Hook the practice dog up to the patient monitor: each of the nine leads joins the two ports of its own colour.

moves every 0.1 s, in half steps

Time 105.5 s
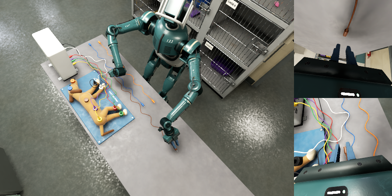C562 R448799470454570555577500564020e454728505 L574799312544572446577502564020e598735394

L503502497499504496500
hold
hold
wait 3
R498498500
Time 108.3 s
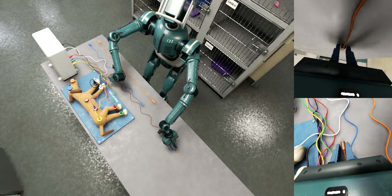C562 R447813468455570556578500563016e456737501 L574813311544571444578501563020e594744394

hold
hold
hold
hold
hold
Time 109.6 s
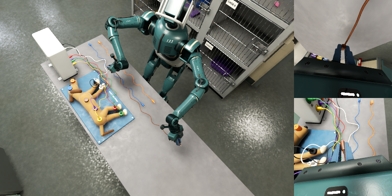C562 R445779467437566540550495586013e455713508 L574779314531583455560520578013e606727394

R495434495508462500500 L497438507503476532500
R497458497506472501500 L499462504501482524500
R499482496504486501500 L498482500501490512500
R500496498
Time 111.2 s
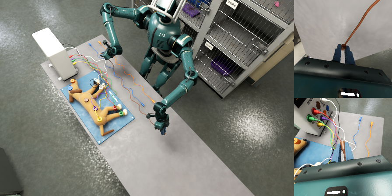C562 R430771489433565537542491590013e445706534 L548772328520588457554527580013e589723406

B495465479
B495467480
B496471482
B496476485
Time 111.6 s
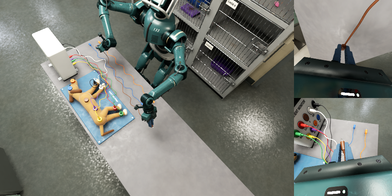C562 R418771511436565541548492587013e437706553 L525772342518588456559527576013e574723416

B497481488
B498488492
B499494496
B500496498
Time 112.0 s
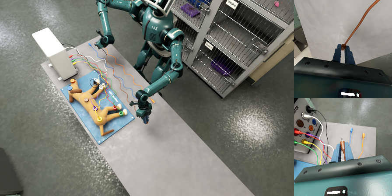C562 R415771517437565543550492586013e434706561 L519772347517588455560527575013e567723420

B501493496
B502486492
B502478487
B502472484
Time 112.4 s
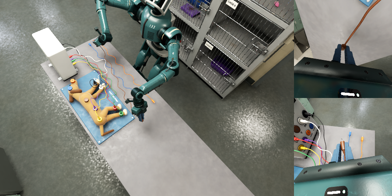C562 R411771523438565544551491585013e431706567 L511772351515588455562527574013e561723424

B503469482
B503466481
B503465480
B503465480
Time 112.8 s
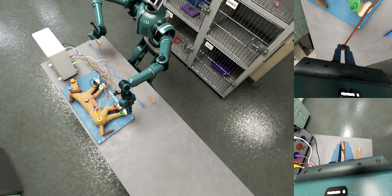C562 R399771544441565548557491582013e422706584 L488772365513588454566527570013e544723433

B503467481
B503470483
B502473484
B502478487
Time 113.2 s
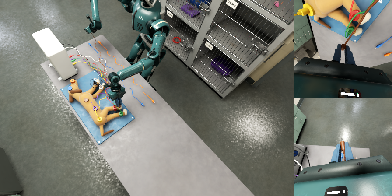C562 R390771561443565551561491579013e415706600 L470772378511588454570527566013e529723443

B501485491
B501492495
hold
hold
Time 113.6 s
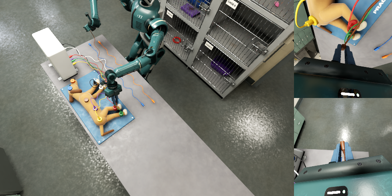C562 R388771565444565551562491578013e413706605 L465772381510588453571527565013e524723447

hold
hold
hold
R496500491500492500500 L493498504502492508500
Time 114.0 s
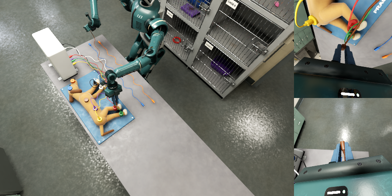C562 R388771565444565551561491578013e413706605 L465772381510588454570527566013e524723446

R491500475500482498500 L481498508504484518500
R484500454498470498500 L465496516506474527500
R478502435496464499500 L449494521507468533500
R476502425495460497500 L441492523508464539500
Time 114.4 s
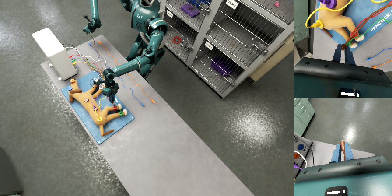C562 R385772556436566539546492588013e413706603 L459771384501591458553535577013e522724447

R476502425497458497500 L441494523508462539500
R478500427498458498500 L443492522508464539500
R478502427496458499500 L441490523508464539500
R478502425495458497500 L441490523508464539500
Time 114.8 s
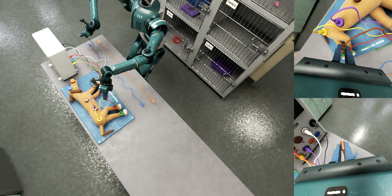C562 R380772540429568517518493598013e414707600 L446769389485592462519540590013e519724448

R478500425497458497500 L443492522508464539500
R478500425498460498500 L443492522508464539500
R478500425496460499500 L441494521508462539500
R476502427495458497500 L441496521508462539500
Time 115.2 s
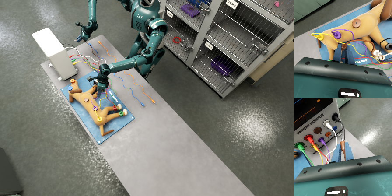C562 R376772524429570495488495599013e413709598 L434768393470588462483534593013e518725448

R471500431495458497500 L441500521508464539500
R466500436495460497500 L445506520508464539500
R461500441496460499500 L447512518508464539500
R460500449498458498500 L454516516508462539500
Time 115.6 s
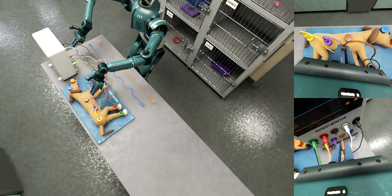C562 R369772510435571472459499591013e412713598 L422769397456580458452519586013e517728448

R465500459498460498500 L460516513508464537500
R473500471495468497500 L471510508507470531500
R484500483498478498500 L483506506505478523500
R492500493500488500500 L494502501503488514500
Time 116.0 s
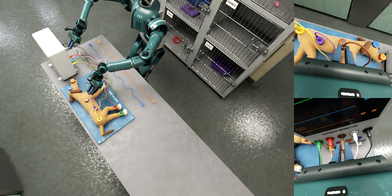C562 R363773503445571456438501578013e410718599 L415771400449570451431500573013e516730448

hold
hold
R500500500 L500500500
R500502500 L498500498
R500518498 L487502488
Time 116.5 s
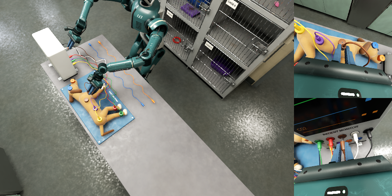C562 R363773503446571456437501578013e410718599 L415771399448570451431500572013e516730448

R497536497 L477506476
R492546493 L467512470
R488542490500500498500 L469516470
R487526488 L482518481
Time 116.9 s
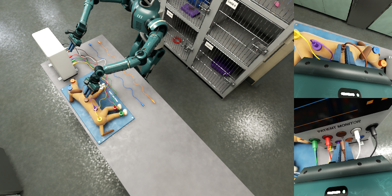C562 R361781502446572456438501578013e410723596 L410774394448571451431500572013e507733452

R489508488 L494516493
R490498492 L500514500
R488498492 L502514500
R490500492 L500516500
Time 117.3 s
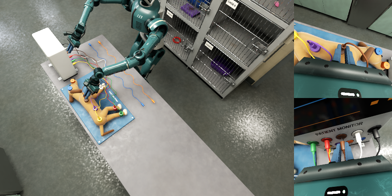C562 R359782500446572456437501578013e411725594 L409777393448570451431500572013e505735452

R492500491 L500516500
R493500495
L500510500
L500508500502500498500
